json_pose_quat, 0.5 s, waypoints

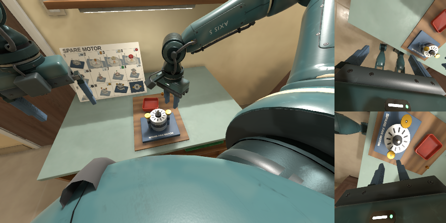R 372 -213 175, 1 0 -100, 94 34 1, 34. L 407 95 281, 0 0 -100, 0 -100 0, 110. Base. Head -29 50. Camera 97 -38 506, 56 -32 -76, -49 -87 0
{"right": {"position": [0.372, -0.213, 0.175], "rotation": [0.004, 0.576, 0.818, 0.001], "gripper": 0.034}, "left": {"position": [0.407, 0.095, 0.281], "rotation": [0.000, -1.000, -0.001, -0.001], "gripper": 0.110}, "base": [0.000, 0.000, 0.000], "head": [-0.514, 0.870]}

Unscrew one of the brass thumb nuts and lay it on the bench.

{"right": {"position": [0.371, -0.203, 0.163], "rotation": [0.005, 0.770, 0.638, 0.002]}, "head": [-0.513, 0.869]}
